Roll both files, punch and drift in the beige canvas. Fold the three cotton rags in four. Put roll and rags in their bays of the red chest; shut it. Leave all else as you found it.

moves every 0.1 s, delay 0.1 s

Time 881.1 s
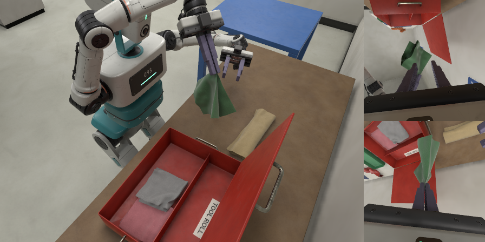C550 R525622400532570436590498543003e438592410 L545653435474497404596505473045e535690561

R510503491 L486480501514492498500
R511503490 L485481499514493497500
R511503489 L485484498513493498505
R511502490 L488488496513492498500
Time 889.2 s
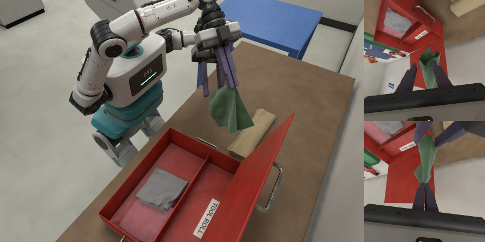C550 R537625388532570436590498543003e448597407 L527650405507553415595522522046e555654516

hold
hold
L500500500500500500497
hold
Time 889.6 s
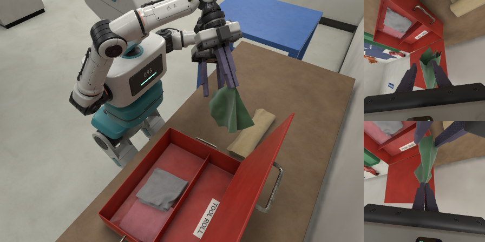C550 R537625388532570436590498543003e448597407 L527650405507553415595522522046e555654516

hold
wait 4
L500500500500500500490
L500501500
hold
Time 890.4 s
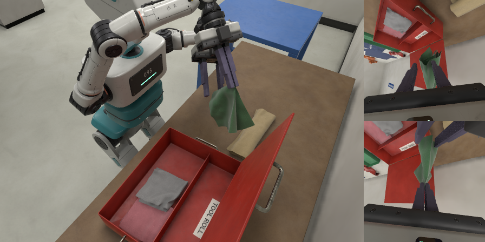C550 R537625388532570436590498543003e448597407 L527650405507553415595522522043e555654516

hold
hold
hold
L501500500500500500490
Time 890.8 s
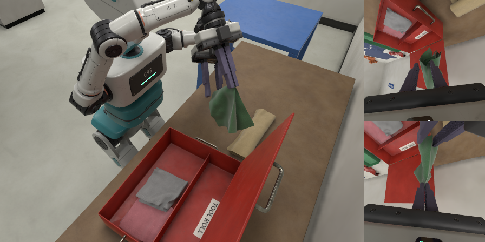C550 R537625388532570436590498543003e448597407 L527650405507553415595522522033e555654516

hold
L501500499500500500490
hold
L500501499
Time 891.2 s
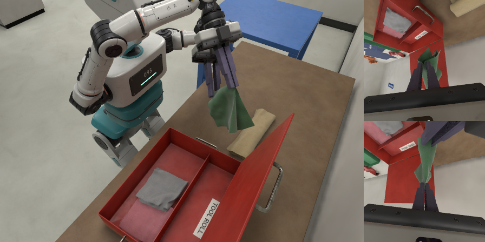C550 R537625388532570436590498543003e448597407 L528650404507553415595522522013e555654516

L500501500500500500493
L500501500500500500493
L500500499500500500495
hold
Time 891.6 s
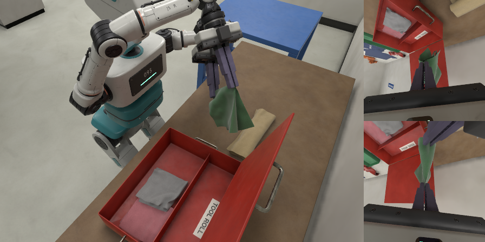C550 R537625388532570436590498543003e448597407 L528651404507553415595522522003e555655516

L500500500
hold
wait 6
R499502503506502498500 L503498506504501496500
R497503507513504496500 L506496512508503493500
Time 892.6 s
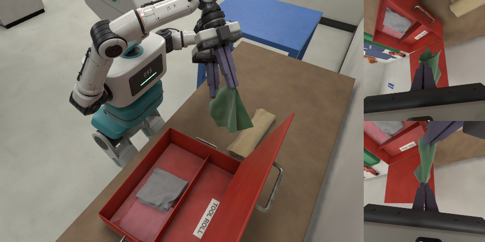C550 R537625388532570436590498543003e448597407 L528651404507553416595522522003e555655516

R495504508515505495500 L507494516510504492500
R495504509515505495500 L508493518510503492500
R495504510515505495500 L510493519510503492500
R494504510515505495500e491498489 L510493519510503492500
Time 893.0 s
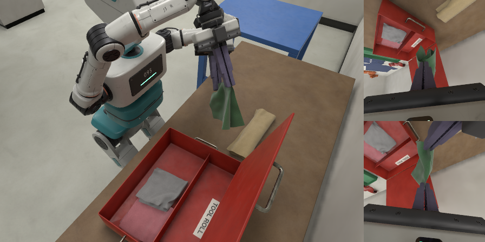C550 R536626392533579449592484534003e447597402 L531648411510563423598509519003e554649517

R495505511515505495500e490497489 L510492519510503492500
R495505511515505495500 L510492520510503492500
R496505511515504495500 L510492519510503492500
R496505511515504495500 L509492517510503492500
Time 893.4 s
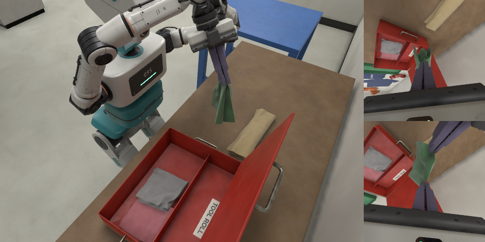C550 R533629397537587467593468520003e443596397 L536644421515573433599493514003e553643518

R497506512513504496500 L508491516510503492500
R498507512512504496500 L507491515510503491500e493482499
R500509514512504496500e496505483 L508491515509503491500e492480503
R500510515512504496500e497506482 L507490515509503492500e490479505
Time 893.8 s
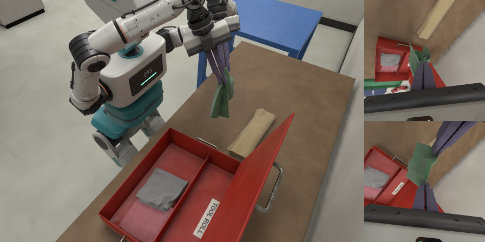C550 R532631402541589481591460508003e439597390 L539641427520580443598480507003e550636517

R501511515512504496500e496504486 L508490515510503492500e489478505
R502511516512504496500 L507490514510503492500e488478504
R503511516511503496500 L506490513510503492500e488479504
R503511515511503496500 L506491512509503492500e488480504
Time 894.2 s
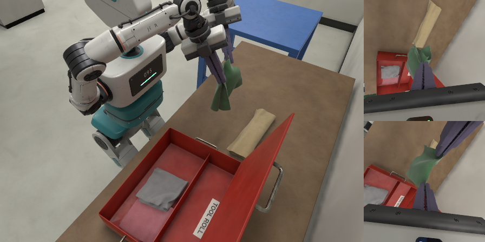C550 R533637410546589496588454493003e437599383 L543636434529585455594467498003e546627519

R503510515512504496500 L506492512509503492500e487482504
R503510514512504496500 L505493511509503492500e487483503
R503509513511503496500 L504494510509503492500e487483503
R503507512511503496500 L504495509508503493500e487484503
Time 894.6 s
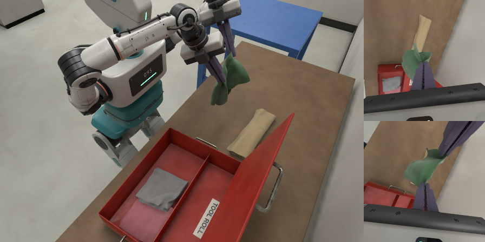C550 R534641416552585508585451480003e434601378 L545633439537586466589457488003e540618521

R503507511511504497500 L504495508508503493500e487486503
R503507510511504497500 L504495507508503493500e487486502
R503505509511504496500 L503496506508502493500e487486502
R502503506510503496510 L502498505507502494500e488488501
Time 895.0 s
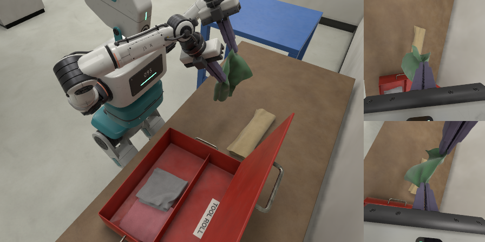C550 R536644421557580519580451467003e432602374 L547631443545586475584450478003e534612522

R501501503506502498506 L501499502505502496500e492493501
hold
hold
hold
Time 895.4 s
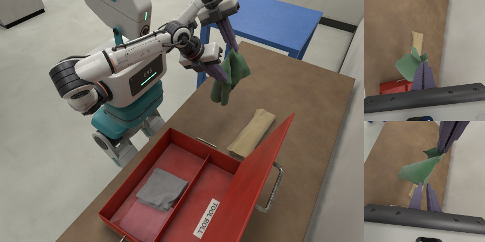C550 R536645422560577523578451461009e430604371 L547630444548585479581447473003e531608522

hold
R500500500500500500507
R500500500
R500499499500500500515
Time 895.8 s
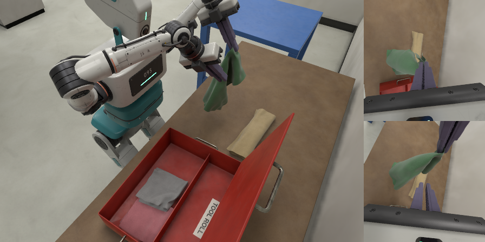C550 R536645422560577523578451461009e431604371 L547630444548585479581447473003e531608522

R499499499
R498499499501500500513
R495498496505500500500
R492497493510499500500 L500499501e497497504
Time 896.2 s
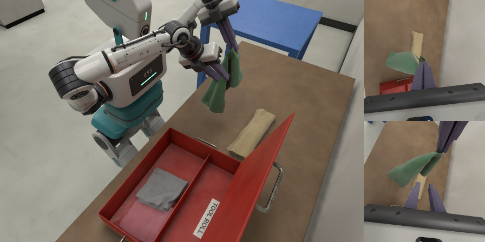C550 R536644422560577524578452460025e430604371 L547630444548585479581447474003e531608522

R488497489512499500500 L501498501e496497504
R485497487512499500504 L501497502
R485497487512500500500 L501498502
R488498490512500500500 L501498502499499500500
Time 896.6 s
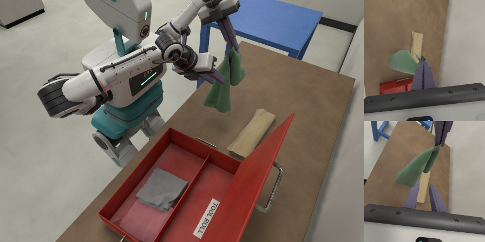C550 R530643417560571538578459453029e424610361 L548629444548585479581447474003e530608523

R492500494512499500500 L502498502496494501500
R496503497512499501500 L502498502493489503500
R497507499512499501500e499522483 L502498502492487504500
R497510499512499500500e498524483 L501498503492487504500
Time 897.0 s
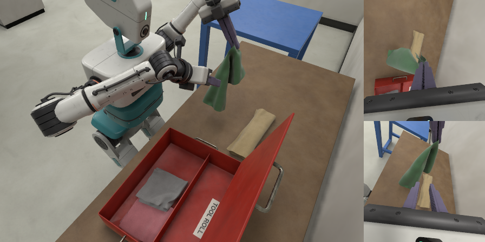C550 R527643414559563551579469447029e420619353 L548629445548585478585449487003e530608524

R498512498512500500500e496524485 L500499503492487504500
R498514499511500500500e497527485 L500499503492486504500
R498516500512499500500e498530485 L501499503492486504500
R498518500512499500503e497528487 L502499503492487504500
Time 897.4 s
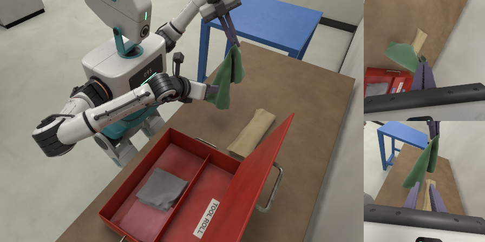C550 R526648414559554560579477443029e419630346 L548628446548585478588453508003e529607526

R498518500512500500500e497530488 L501499502492487504500
R499516500512500500500e498532489 L501498503492486504500
R499515499512499500500e499532491 L501499503492486504500
R499513500512499500500e499533492 L501499502492486504500
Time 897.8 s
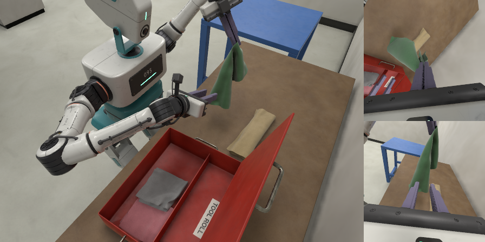C550 R525657414559540570579490440032e417643340 L549627448547585477586462535003e529607527

R499511501512499500500e499531494 L500499502492487504500
R499508500511500500500e498528496 L500500501492488504500
R499504500506500500500e499517498 L500500501495492502500
R500501500502500500500
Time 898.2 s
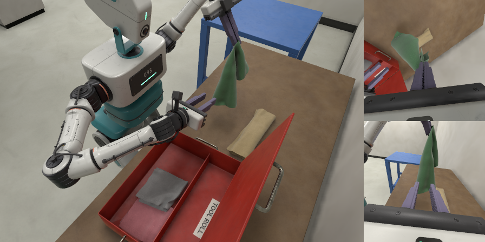C550 R525661414558528577580500440032e416657337 L549627448547585476579472554003e528607529

hold
hold
hold
hold
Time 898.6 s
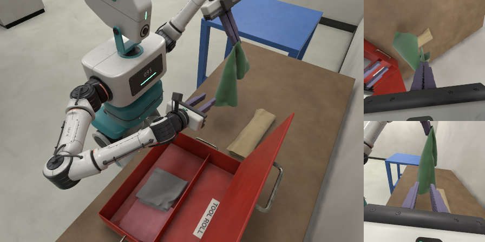C550 R525661414558527577580500440032e416658337 L549627449547585476579472555003e528607529

hold
hold
hold
hold
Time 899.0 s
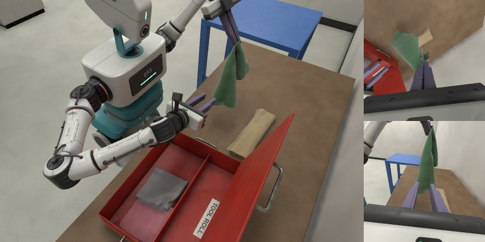C550 R525661414558527577580500440032e416658337 L549627449547585476579472555003e528607529

hold
hold
hold
hold
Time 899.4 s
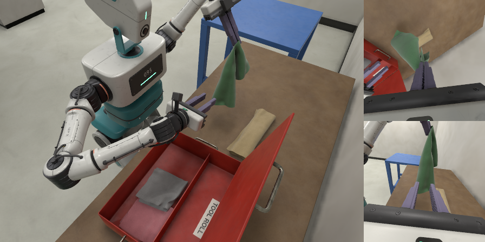C550 R525661414558527577580500440032e416658337 L549627449547585476579472555003e528607529

hold
hold
hold
hold
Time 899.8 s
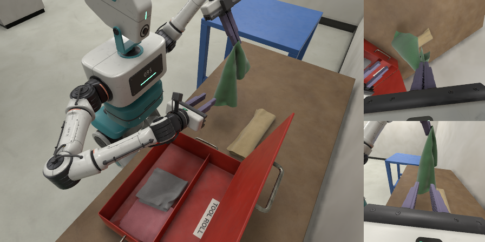C550 R525661414558527577580500440032e416658337 L549627449547585476579472555003e528607529

hold
hold
hold
hold
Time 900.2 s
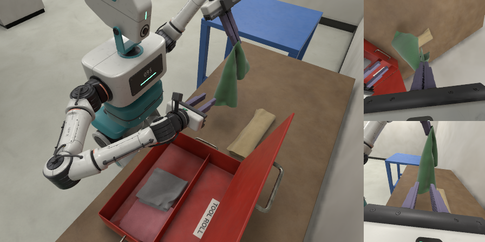C550 R525661414558527577580500440032e416658337 L549627449547585476579472555003e528607529

hold
hold
hold
hold
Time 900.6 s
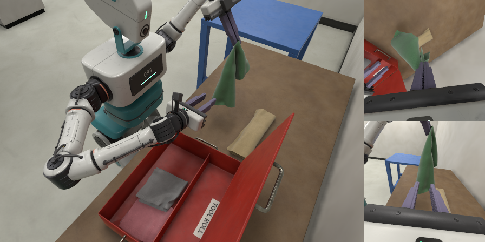C550 R525661414558527577580500440032e416658337 L549627449547585476579472555003e528607529

hold
hold
hold
hold
hold
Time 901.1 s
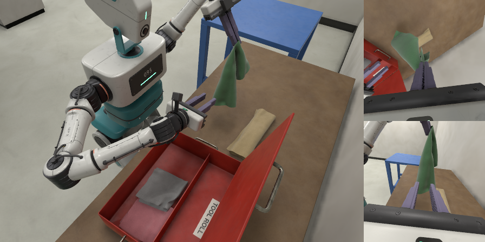C550 R525661414558527577580500440032e416658337 L549627449547585476579472555003e528607529

hold
hold
hold
R500500500500499500500 L500500500501506499500
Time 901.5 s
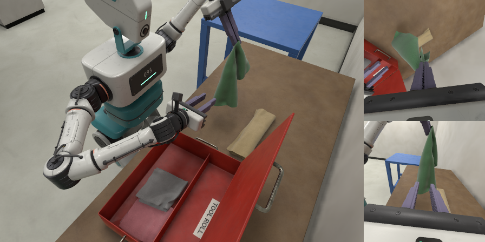C550 R525661414558527577580500440032e416658337 L549627449547585476579472555003e528607529

R500500500500498500500e504505500 L501500499502513497500
R501500500e505508500 L502500500503515496500
R501499500501499500500e504507500 L501501500503515497500
R500499500501498499500e504508500 L500501500503515497500
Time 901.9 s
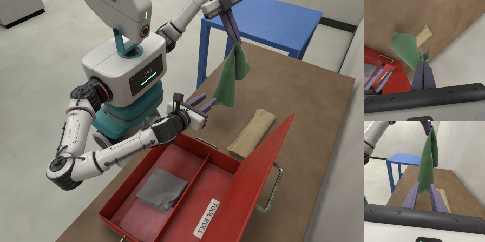C550 R525661414557527578581500441032e418660337 L550627448546584471585467541003e529609531

R500500500e504509500 L500501500503515496500
R501500499501499500500 L501500500503516496500
R501499499501498500500 L501500500504516497500
L501501500504515497500
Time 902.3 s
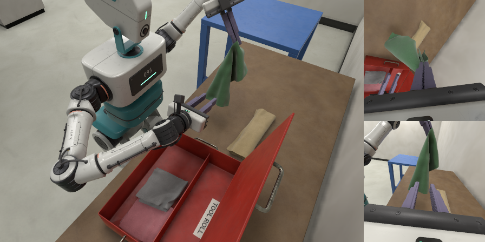C550 R525661413555526580582501443032e419663337 L550627448543583464590460516003e532612534

R501499500500499499500 L500501500503515497500
R500499500500499499500 L500501500503515496500
R500500499501498500500 L501500501503515496500e502506506
R501500499 L501500500503515497500
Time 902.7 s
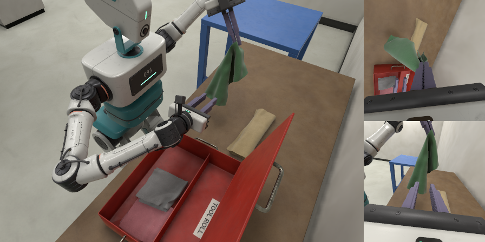C550 R525660413553525581584500445032e420664337 L550628448538583459589455492003e534616536

R501499500501499500500 L501501501503515497500
R501499500500499500500 L501501501503515496500
R500500499500498500500e504507501 L500501501503515496500
Re505510501 L500501500503515497500
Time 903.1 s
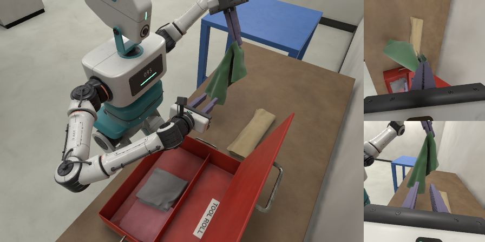C550 R526660413551525582585500447032e422665338 L551628449532583454582451470003e536619538

R500499500501499499500 L500501500504515497500
R501499501501498499500 L500501501503516496500
R500499500 L500501501503516496500
R500499500500499500500 L501501500502515496500e502504502
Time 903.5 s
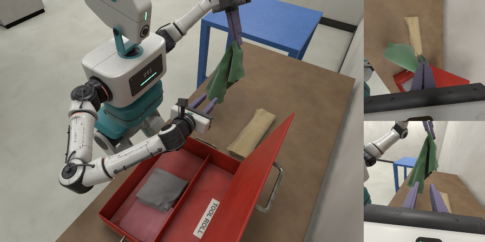C550 R526660413549523584586500449032e423668338 L551629449525584451570449449003e538621538

R499499500501498500500 L500500500501515496500
R500499501501497499500 L501500500500516496500
R501499501e507508502 L502501500500516496500
R501498501501498500500e507508502 L501501500500516496500
